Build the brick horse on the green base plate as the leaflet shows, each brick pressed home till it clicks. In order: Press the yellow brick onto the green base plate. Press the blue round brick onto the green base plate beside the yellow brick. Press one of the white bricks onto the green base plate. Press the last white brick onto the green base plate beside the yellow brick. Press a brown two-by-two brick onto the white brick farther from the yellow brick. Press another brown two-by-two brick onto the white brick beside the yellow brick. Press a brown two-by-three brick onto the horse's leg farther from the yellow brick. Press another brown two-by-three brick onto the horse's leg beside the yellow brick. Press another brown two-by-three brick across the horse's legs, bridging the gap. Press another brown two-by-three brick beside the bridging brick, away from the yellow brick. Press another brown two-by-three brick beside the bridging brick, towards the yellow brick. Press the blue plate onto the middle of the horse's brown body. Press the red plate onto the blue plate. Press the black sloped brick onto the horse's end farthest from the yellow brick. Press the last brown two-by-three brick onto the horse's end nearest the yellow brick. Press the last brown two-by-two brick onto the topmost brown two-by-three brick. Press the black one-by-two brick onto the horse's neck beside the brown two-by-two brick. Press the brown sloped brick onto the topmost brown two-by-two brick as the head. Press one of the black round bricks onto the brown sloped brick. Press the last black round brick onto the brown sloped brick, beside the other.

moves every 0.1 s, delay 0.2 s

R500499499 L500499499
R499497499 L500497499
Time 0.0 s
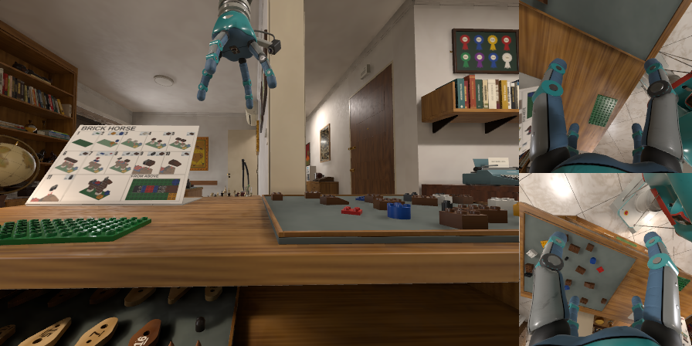C498 R560437292500600499406501535126t500427623i572500623m500572623r428500623e588410231 L488458336500600500594500466126t500573623i573500623m500427623r427500623e427420300 E520498

R499493498e502497501 L500493499e498501505
R499488498e503492501 L499487498e497499508
R500483498e503487501 L499483498e497494507
R500479498e502484501 L499479498e498490506
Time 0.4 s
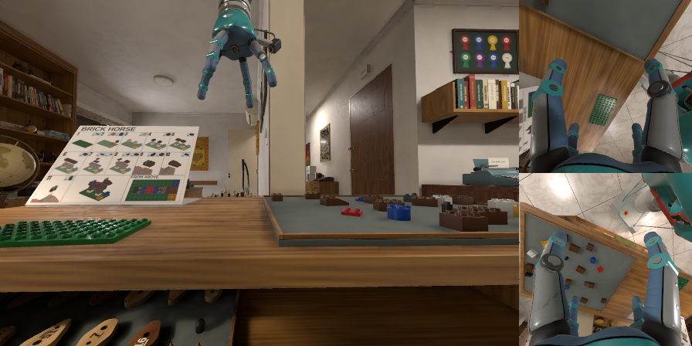C498 R559437292500600499406501535126t500427623i572500623m500572623r428500623e589410231 L488458335500600500594500466126t500573623i573500623m500427623r427500623e427422302 E520498

R499475498501500500500e500482501 L500475499e500487505
R499471499e498481502 L500472499e502486504
R500472499e497481503 L500473499e502485503
R500477499e498481502 L500476499501500500500e501484502
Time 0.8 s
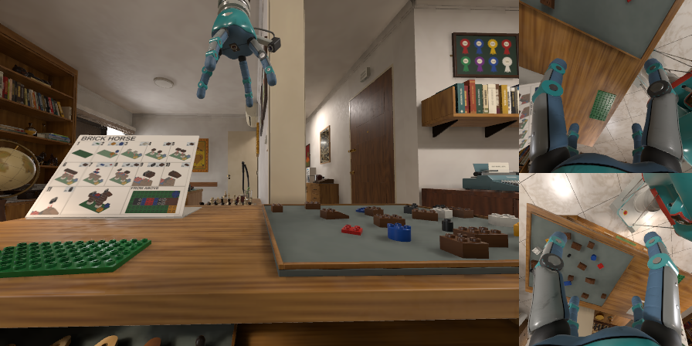C498 R559435292500600500406500535126t500427623i572500623m500572623r428500623e589412232 L488457335500600500594500466126t500573623i573500623m500427623r427500623e427426304 E520498

R500481500e500482501 L500480499e500484501
R500479500e499482501 L499480499500500500500e500484501
R499479499e499482500 L499480499e500484501
R499480498e500482500 L500480499e500485502
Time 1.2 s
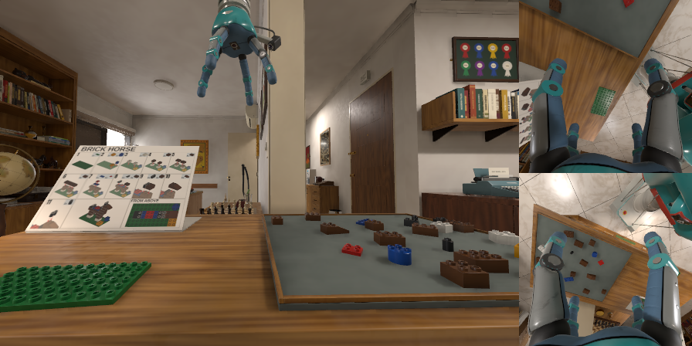C498 R560435292500600500406500535126t500427623i572500623m500572623r428500623e588413233 L488457336500600500594500467126t500573623i573500623m500427623r427500623e428428305 E520498

R500479499e500482501 L500478499e501484502
R500479499e499481501 L500479500e501484501
R500480499e500482501 L500480499e501484501
R500479499e499482501 L500479499e501484501
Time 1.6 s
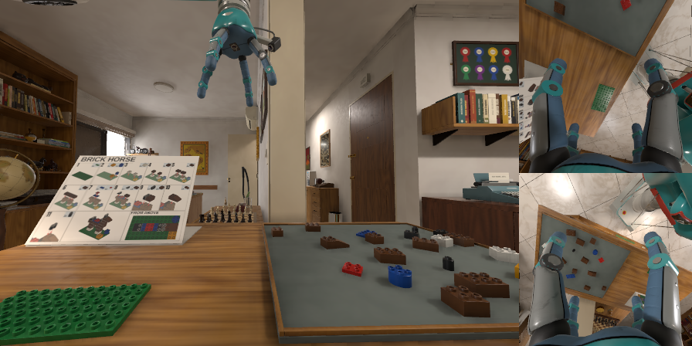C498 R559436292500600500406500535126t500427623i572500623m500572623r428500623e588414233 L488457336500600500594500467126t500573623i573500623m500427623r427500623e428430305 E520498

R500479500e499482501 L500479499e501484501
R499480500e500482501 L500481499e500484502
R499480499e500481501 L500480500e500484502
R500479499e500481501 L500479500e501484502
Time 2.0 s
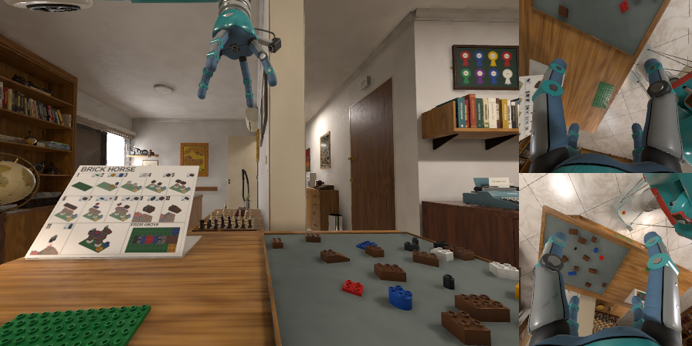C498 R560436292500600500406500535126t500427623i572500623m500572623r428500623e588415234 L488458336500600500594500467126t500573623i573500623m500427623r427500623e429432306 E520498

R500478499e499482502 L499477499e501484502
R500479500e500482502 L499479499e501484501
R500480499e500482501 L500480499e501484502
R500481499e501482501 L500481499e501485502
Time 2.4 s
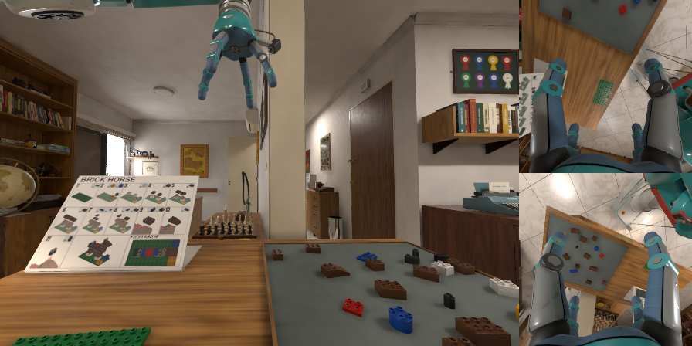C498 R560437293500600500406500535126t500427623i572500623m500572623r428500623e588416234 L488458336500600500594500467126t500573623i573500623m500427623r427500623e430434307 E520498

R500480499e501483502 L500480499e501485503
R500480499e501483503 L500480499e501486503
R499483499499500500500e502483502 L500483500e500487504
R500487499e504485502 L500488500499500500500e499490505
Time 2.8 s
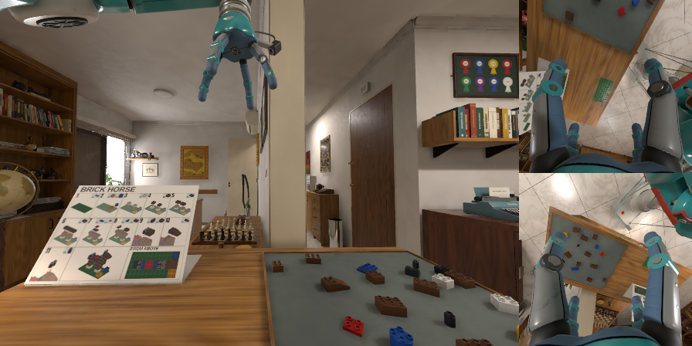C498 R560437293500600500406500535126t500427623i572500623m500572623r428500623e588417235 L488458336500600500594500467126t500573623i573500623m500427623r427500623e430436308 E520498

R500492500500500500500e504492502 L499492499e499496504
Re502499501 Le500502503
R500499499
L500498499
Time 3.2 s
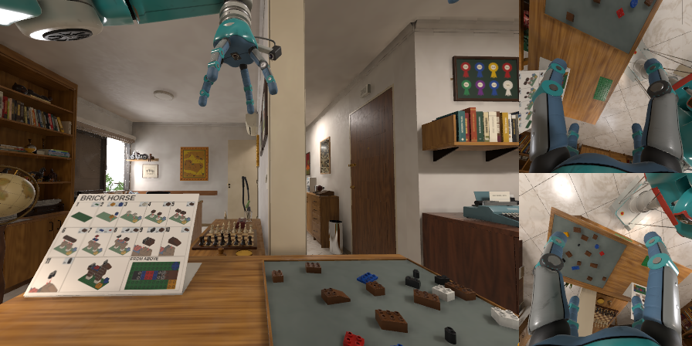C498 R560439293500600499406501535126t500427623i572500623m500572623r428500623e589418235 L488461336500600499594500466126t500573623i573500623m500427623r427500623e430439309 E520498

hold
hold
R499498499 E498507
E492529
E484561
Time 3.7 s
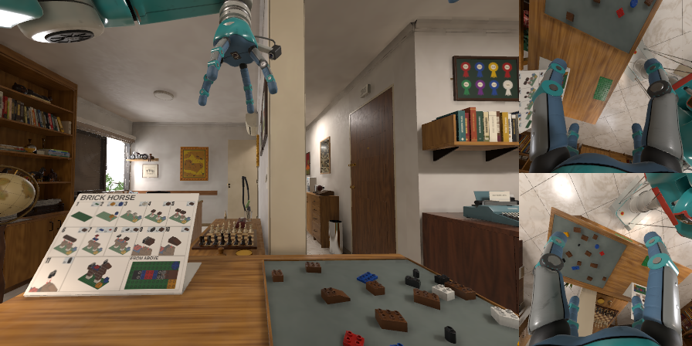C498 R560439293500600499406501535126t500427623i572500623m500572623r428500623e589418236 L488460336500600499594500467126t500573623i573500623m500427623r427500623e430439309 E520498

E476591
E472606
E474600
E481574
